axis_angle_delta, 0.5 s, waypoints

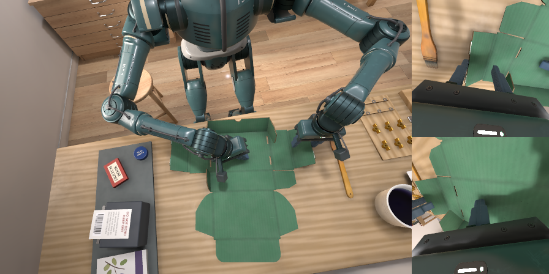R 484 3 15, 4 57 -82, 2 -82 -57, 0. L 490 191 58, -1 -6 -100, -16 -99 6, 52. Base. Camera 680 -102 680, -40 -2 -91, 16 98 -9

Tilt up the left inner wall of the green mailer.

right position: -0.1 0.0 -2.2; rotation: -0.87 0.47 -0.12 1.6; gripper: 0.0
left position: 2.0 -1.3 0.8; rotation: -0.83 0.44 -0.33 1.9; gripper: 5.0
base: 0.0 0.0 0.0
